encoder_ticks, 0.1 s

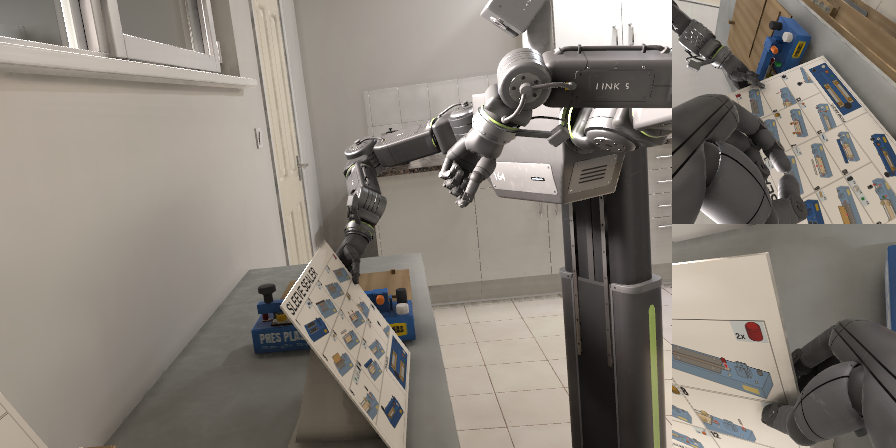R joints 71 62 -97 124 35 -43 147, 482 -117 177, 17 83 -54, 74 -47 -49, 0, tips 13 32 104, 19 44 105, 4 43 105, -8 36 47, -18 35 42. L joints 124 76 -112 112 122 -64 -92, 471 269 367, 57 -2 -82, 34 92 21, 0, tips 15 -31 91, 16 -48 92, 6 -37 62, -8 -34 56, -18 -33 50. Torso joints 789. Base. Camera 1009 1031 535, -40 -90 -18, -90 42 -13
2858,2749,946,3464,2448,1564,3715,0,13,32,104,19,44,105,4,43,105,-8,36,47,-18,35,42,3462,2913,773,3327,3439,1316,997,0,15,-31,91,16,-48,92,6,-37,62,-8,-34,56,-18,-33,50,789,0,0,2048

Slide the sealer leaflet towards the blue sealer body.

2852,2814,940,3495,2455,1593,3687,0,15,48,97,18,38,102,5,33,100,-9,36,47,-18,35,42,3462,2912,773,3327,3439,1316,998,0,15,-31,91,16,-48,92,6,-37,63,-9,-34,56,-18,-33,50,789,0,0,2048
